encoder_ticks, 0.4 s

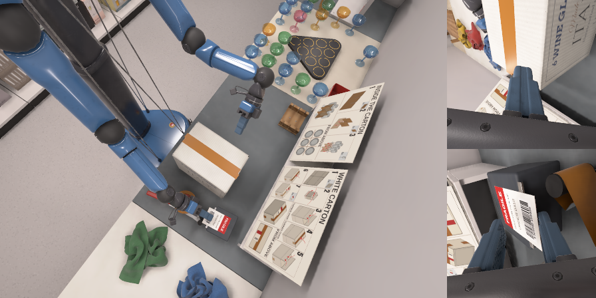R joints 22 19 47 58 -21 -158, 666 -384 95, 84 -2 -54, -54 2 -84, 43. L joints -9 38 64 47 -92 -4, 638 -36 318, -2 -74 -67, 32 63 -71, 0. Torso joints 823. Base. Camera 673 -402 1105, -7 32 -94, 90 42 7
2303,2268,2586,2712,1810,249,43,1949,2477,2771,2587,997,1998,0,823,0,0,2048

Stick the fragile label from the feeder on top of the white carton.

2302,2267,2588,2704,1810,256,0,1949,2476,2772,2587,997,1998,0,823,0,0,2048
